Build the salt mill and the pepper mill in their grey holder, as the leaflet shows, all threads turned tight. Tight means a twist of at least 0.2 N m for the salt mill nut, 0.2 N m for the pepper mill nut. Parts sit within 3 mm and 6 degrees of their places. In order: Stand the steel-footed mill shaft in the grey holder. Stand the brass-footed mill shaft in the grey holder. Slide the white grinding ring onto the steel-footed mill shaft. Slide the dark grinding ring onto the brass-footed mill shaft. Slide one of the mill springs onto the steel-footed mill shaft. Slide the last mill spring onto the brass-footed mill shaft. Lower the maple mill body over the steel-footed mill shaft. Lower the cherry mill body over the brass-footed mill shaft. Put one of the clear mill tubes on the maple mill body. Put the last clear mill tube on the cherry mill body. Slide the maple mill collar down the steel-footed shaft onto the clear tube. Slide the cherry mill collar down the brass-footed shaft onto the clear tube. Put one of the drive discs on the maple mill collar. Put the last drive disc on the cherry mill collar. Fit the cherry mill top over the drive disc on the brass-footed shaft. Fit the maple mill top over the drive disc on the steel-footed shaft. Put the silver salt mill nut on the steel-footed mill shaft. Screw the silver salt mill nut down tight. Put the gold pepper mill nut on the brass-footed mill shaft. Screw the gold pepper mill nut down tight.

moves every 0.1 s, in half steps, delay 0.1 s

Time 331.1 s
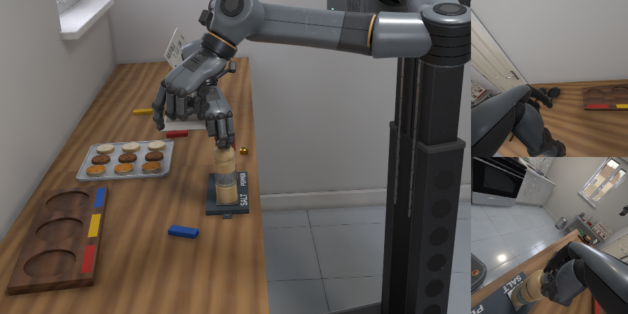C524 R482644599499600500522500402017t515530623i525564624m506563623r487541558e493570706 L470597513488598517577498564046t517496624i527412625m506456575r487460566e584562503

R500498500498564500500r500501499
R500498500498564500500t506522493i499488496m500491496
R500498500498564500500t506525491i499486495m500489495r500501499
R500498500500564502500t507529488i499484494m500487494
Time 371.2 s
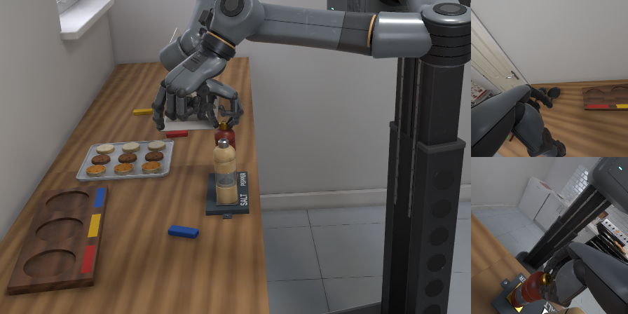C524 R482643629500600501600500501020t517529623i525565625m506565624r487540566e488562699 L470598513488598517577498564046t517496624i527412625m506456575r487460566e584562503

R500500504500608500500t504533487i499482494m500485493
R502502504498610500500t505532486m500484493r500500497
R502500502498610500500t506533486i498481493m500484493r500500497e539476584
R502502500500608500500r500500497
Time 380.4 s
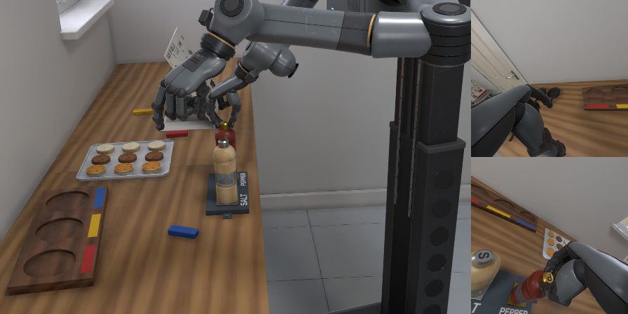C524 R483644629500600500405500530016t517531622i525565624m506562624r486543556e523606710 L470597513488598517577498564046t517496624i527412625m506456575r487460566e584562503

R500496498500492500500t499500500i500499500m500499500
R500496500500476500500t500499500i500501500m500501500
R500498500500458500500t500499500i500501500m500502500
R500500502500430500500t500499500i500502500m500502500
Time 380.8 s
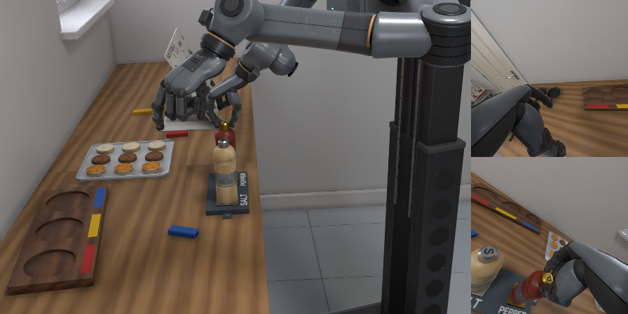C524 R483644629500600501401500513021t517529623i525568625m506564624r486543556e522602715 L470597513488598517577498564046t517496624i527412625m506456575r487460566e584562503

R500500502500406500500t500498500i500502500m500503500e483420586
R500500502500396498500t500497500i500502500
R498500500498394498500t500498500m500502500
R498500500498392498500i500499500e475394551
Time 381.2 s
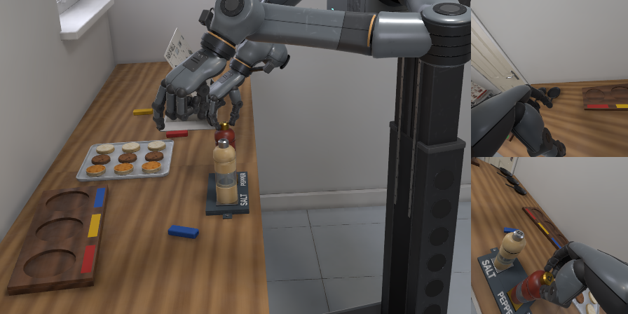C524 R483644629500600501418500443026t517526623i526570625m506567624r486543556e519584731 L470597513488598517577499564046t517496624i527412625m506456575r487460566e584562503

R500500500500396498500t500499500i500498500r500499502
R498500500500406498500m500501500r500498504
R498500500498416498500r500499505
R498500500498422498500r500499505
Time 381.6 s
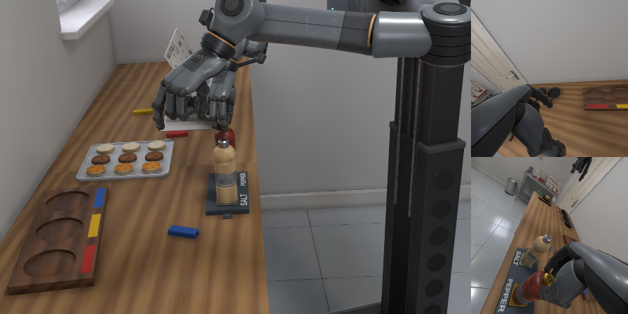C524 R483644629500600501475501403026t517526623i525568625m506568624r487541560e510564733 L470597513488598517577499564046t517496624i527412625m506456575r487460566e584562503

R496500502500426498500t500499501i500501500m500501500r500499505
R498500502502430498500r500499504
R500500500502426498500r500499503
R502498498500418496500r500500502
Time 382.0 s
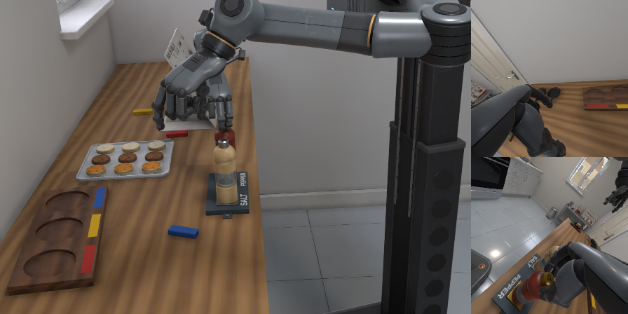C524 R482644630499600501528501404028t517525624i526569625m506569624r487540565e500554725 L470597513488598517577499564046t517496624i527412625m506456575r487460566e584562503

R502496498500412496500
R502498498500402496500
R500498498502396498500
R500498498502394498500e463518415
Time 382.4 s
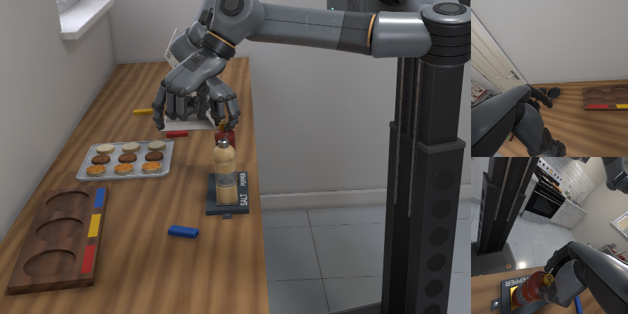C524 R482644629499600500584500445028t517525624i526569625m506569624r487540566e493559712 L470597513488598517577499564046t517496624i527412625m506456575r487460566e584562503

R502498496502400498500
R502500498502414498500
R502500500502430500500
R502500502502452500500e490498461
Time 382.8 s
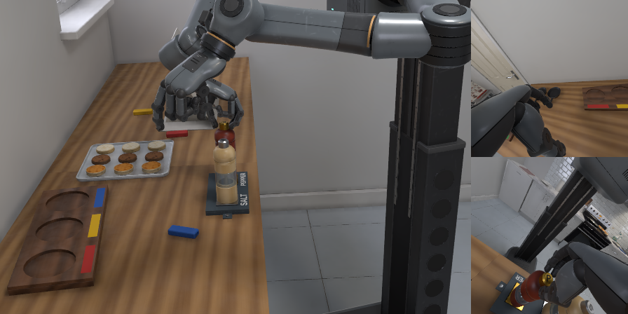C524 R482644629500600500600500506028t517525624i526569625m506569624r487540566e488562698 L470598513488598517577498564046t517496624i527412625m506456575r487460566e584562503

R500500502502472500500
R500498500500488500500
hold
R500500500
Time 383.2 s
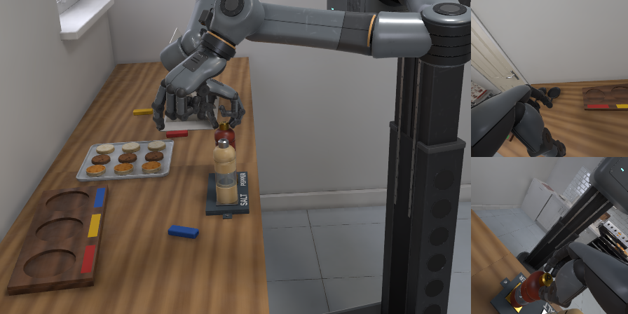C524 R482644629500600500598500519028t517525624i526569625m506569624r487540566e487561695 L470597513488598517577498564046t517496624i527412625m506456575r487460566e584562503

hold
hold
hold
R500502502
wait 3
R498500500500502500500t500505500i500496500m500496500
